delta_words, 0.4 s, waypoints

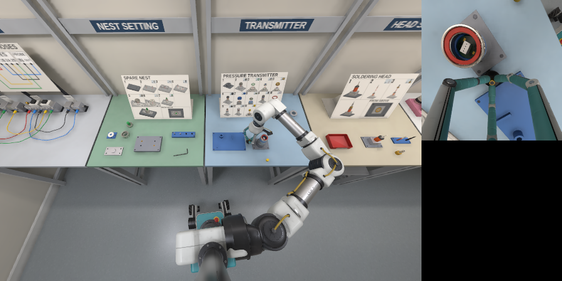R 253 886 445, 0 100 0, -91 0 -42, 11, tips 0 -10 200, 11 6 200, -11 7 200. Base. Camera 1778, 0 90 45, 100 0 0

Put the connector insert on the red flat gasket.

R up 15 tipaway 0 close 11t500509496i490494496m510493496 B500500500
